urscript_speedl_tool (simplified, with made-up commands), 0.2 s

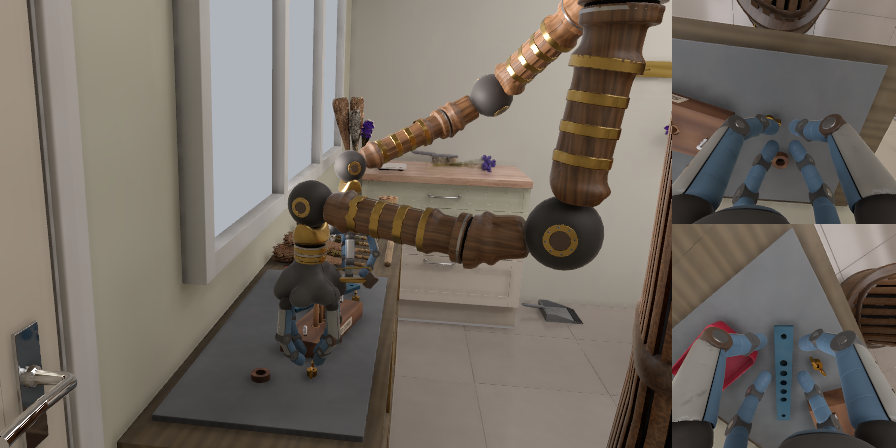R 43 498 1506, 0 100 0, 6 0 -100, 69, tips 0 -46 179, 41 0 179, 0 42 179, -42 0 179. L -35 494 1008, 1 100 0, 69 -1 -72, 28, tips 0 23 179, 23 0 178, 0 -24 179, -24 0 179. Base. Camera 568, 1 24 97, 100 -3 0

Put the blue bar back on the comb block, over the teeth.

right: speedl(in_tool([0.003, -0.003, 0.018, 0.00, 0.00, 0.00]), a=5)
right: rq_move(175)
right: set_thumb([0.000, 0.014, 0.000])
right: set_index([-0.015, 0.000, -0.005])
right: set_middle([0.000, -0.015, -0.005])
right: set_ring([0.015, 0.000, -0.005])
left: speedl(in_tool([0.000, 0.000, 0.000, 0.00, 0.00, 0.00]), a=5)
left: rq_move(218)
left: set_thumb([0.000, 0.000, 0.000])
left: set_index([0.000, 0.000, 0.000])
left: set_middle([0.000, 0.000, 0.000])
left: set_ring([0.000, 0.000, 0.000])
set_base([0.000, 0.000, 0.00])
